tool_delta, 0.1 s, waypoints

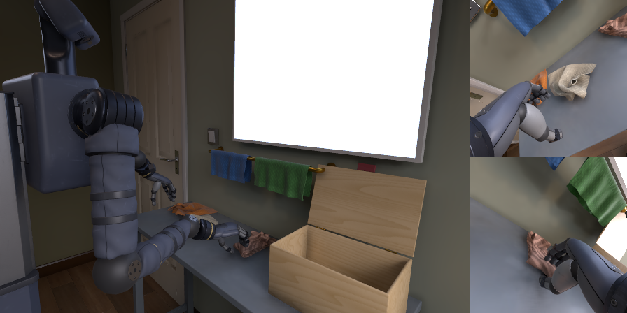R 12 476 920, 43 87 24, 77 -49 41, 33, tips 14 23 124, 21 70 125, 4 71 126, -13 71 122, -27 73 110. L -308 376 1129, 1 100 0, -74 0 -68, 73, tips 15 -3 125, 21 -91 126, 4 -91 125, -12 -92 122, -28 -93 108. Camera 506, 0 15 99, 100 -1 0

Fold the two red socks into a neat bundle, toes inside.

R499500500500500500501t500500500i500500500m500500500r500498500l500499500 L500500500500500501499t500500500i500500500r500500500l501500500
